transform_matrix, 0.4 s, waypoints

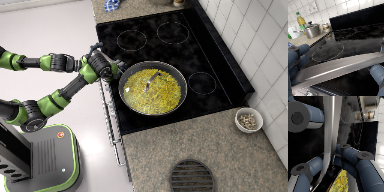R 654 53 975, 61 61 -50, 39 32 86, 0, tips 0 -9 146, 12 -3 143, -12 -3 143. L 587 137 997, 89 46 -7, 40 -84 -36, 95, tips 0 56 146, 12 -54 147, -12 -57 146. Camera 549 -731 1901, 15 53 -84, 97 -26 1
right matrix: -0.686 0.392 0.613 0.654 0.726 0.315 0.611 0.053 0.047 0.864 -0.501 0.975; gripper: 0.000; thumb: 0.000 -0.009 0.146; index: 0.012 -0.003 0.143; middle: -0.012 -0.003 0.143
left matrix: 0.224 0.404 0.887 0.587 -0.287 -0.842 0.456 0.137 0.931 -0.357 -0.073 0.997; gripper: 0.095; thumb: 0.000 0.056 0.146; index: 0.012 -0.054 0.147; middle: -0.012 -0.057 0.146

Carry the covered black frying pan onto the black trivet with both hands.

right matrix: -0.688 0.386 0.615 0.653 0.725 0.318 0.611 0.053 0.040 0.866 -0.498 1.034; gripper: 0.001; thumb: 0.000 0.019 0.130; index: 0.012 -0.013 0.137; middle: -0.012 -0.013 0.136
left matrix: 0.130 0.437 0.890 0.588 -0.201 -0.867 0.455 0.143 0.971 -0.238 -0.025 1.045; gripper: 0.074; thumb: 0.000 0.040 0.146; index: 0.012 -0.042 0.147; middle: -0.012 -0.043 0.147
